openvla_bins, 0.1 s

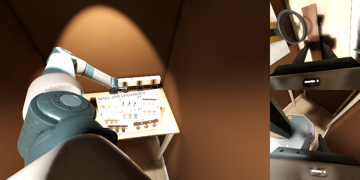R 219 747 598, -24 17 95, 85 -44 29, 30. L -161 71 1050, -3 44 90, 10 89 -44, 65. Base. Head 48 46. Camera 1650, 0 -69 -72

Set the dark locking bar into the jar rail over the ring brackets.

128 128 128 128 128 128 60 128 128 128 128 128 128 49 128 128 128 128 128
